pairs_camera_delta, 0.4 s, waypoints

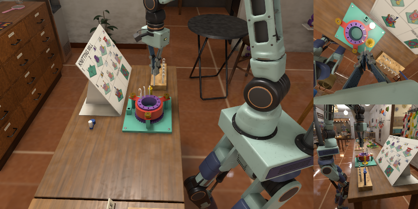R -6 -146 1001, -1 77 64, -76 -42 49, 2. Base. Camera 1573, 0 -78 -63

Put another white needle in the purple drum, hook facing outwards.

position x=+0 y=+43 z=-8 rotation rx=-0.6 ry=-6.0 rz=-5.4 grip=-2
